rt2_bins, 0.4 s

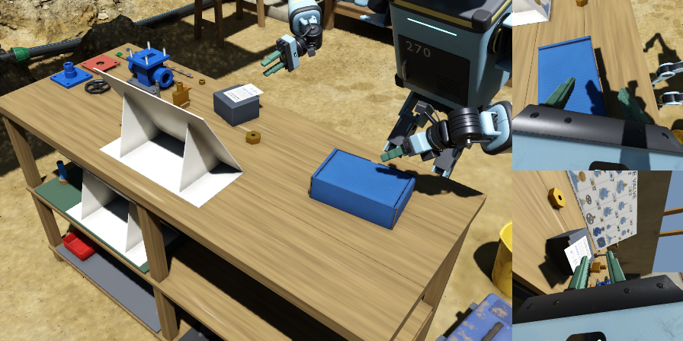R 524 -355 151, 96 -10 -27, 27 -2 96, 30. L 576 195 127, 11 -68 -72, -97 10 -24, 80. Base. Camera 1571 702 924, -53 -56 -63, -73 69 1

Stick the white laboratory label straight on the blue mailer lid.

0 128 128 128 128 127 128 184 128 128 128 128 128 128 70 121 132 123
